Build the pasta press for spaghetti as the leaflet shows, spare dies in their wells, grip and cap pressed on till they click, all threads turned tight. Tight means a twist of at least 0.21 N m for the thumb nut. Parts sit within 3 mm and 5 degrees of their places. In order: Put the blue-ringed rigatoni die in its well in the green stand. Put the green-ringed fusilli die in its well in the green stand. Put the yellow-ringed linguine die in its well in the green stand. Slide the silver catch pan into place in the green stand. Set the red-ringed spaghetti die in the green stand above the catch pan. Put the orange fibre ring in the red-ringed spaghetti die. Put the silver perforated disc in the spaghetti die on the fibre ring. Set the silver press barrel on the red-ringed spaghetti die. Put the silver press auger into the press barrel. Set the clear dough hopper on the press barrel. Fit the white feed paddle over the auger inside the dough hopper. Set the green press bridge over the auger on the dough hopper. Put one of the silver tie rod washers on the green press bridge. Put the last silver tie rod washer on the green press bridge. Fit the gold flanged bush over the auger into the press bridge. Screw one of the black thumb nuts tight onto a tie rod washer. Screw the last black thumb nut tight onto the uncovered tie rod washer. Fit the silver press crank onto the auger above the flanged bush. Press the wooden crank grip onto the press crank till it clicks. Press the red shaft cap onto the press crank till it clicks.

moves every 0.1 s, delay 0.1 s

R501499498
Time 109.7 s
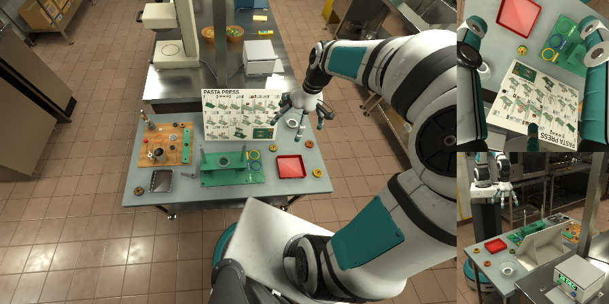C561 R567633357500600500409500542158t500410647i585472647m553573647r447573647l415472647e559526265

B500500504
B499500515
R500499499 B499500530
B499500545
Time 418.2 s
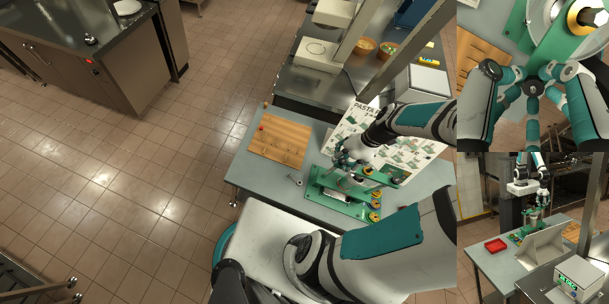C561 R613653322500600500427500432034t500475646i523493647m515520646r486520646l477493647e568525257

Rt500504500i499500499m497497500r503496500l505502499
Rt500505500m497496500r503496500l501500499
Rt500502499i496501499m499498499r501498499l503501499
Rt500505497i490503496m495493496r504494496l509502496
Rt500509495i484505493m492489493r508489493l515504493
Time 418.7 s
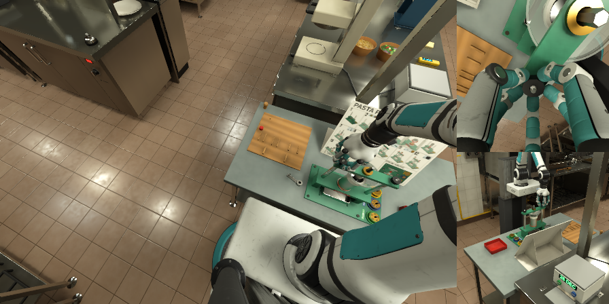C561 R613653322500600500427500432026t500479647i520494647m512517647r488517647l481494647e568525257

Rt500512494i483505491m490487491r510487491l517505491
R501499499500505500500r509488492
R501499499500524500500m491487492
R500499499500542500500m492487492
R500499499500551500500t500510495m491488492
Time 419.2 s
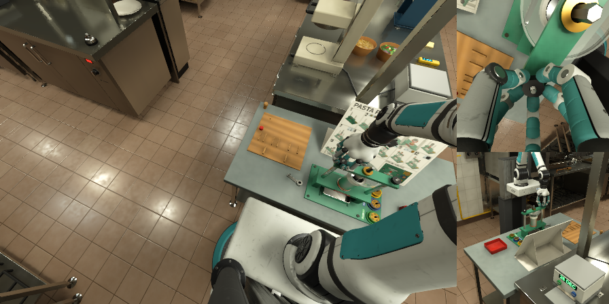C561 R613653322500600500418500443024t500480646i519493647m512516646r489517646l481495647e568525257

R500499498500552500500
R500499498500552500500
R500499498500553500500
R500499498500553500500i485507491m489489492r506487492l516502491
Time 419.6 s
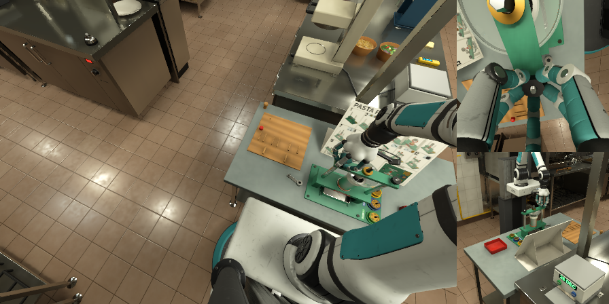C561 R613653322500600500401500516024t500480646i519493647m513516646r489517646l481495647e568525257

R500499499500553500500
R500499499500553501500
R500499499501552500500
R500499499500552500500
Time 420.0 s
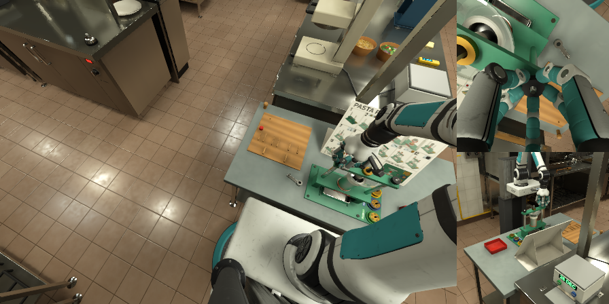C561 R613653322500600500441500581024t500480646i519493647m512516646r489516646l481494647e568525258

R500499499500553500500
R500499499500553500500
R500498499501553500500
R500499499501553500500
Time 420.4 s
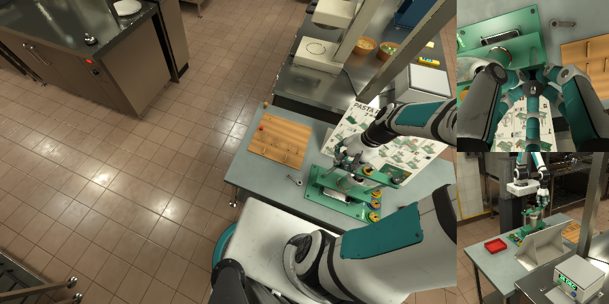C561 R613653322500600499515501599024t500480646i519494646m512516646r488516646l481494646e568525258

R500499499500552500500
R500499499500552500500
R500499499501553500500
R500499499501553500500
